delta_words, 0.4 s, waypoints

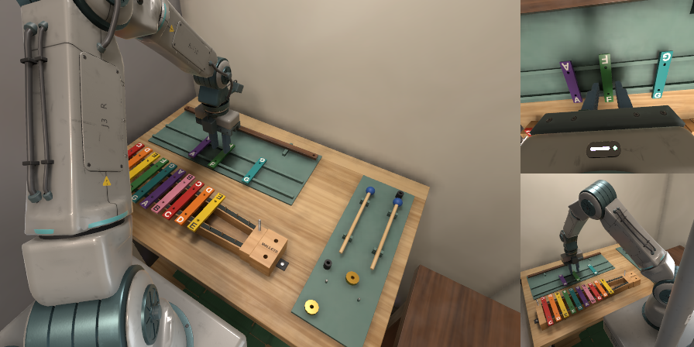R -108 560 624, 0 100 -1, 86 -1 -50, 29. Camera 1436, 0 73 68, 100 -1 0

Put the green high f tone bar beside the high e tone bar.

R left 1 down 32 tipaway 1
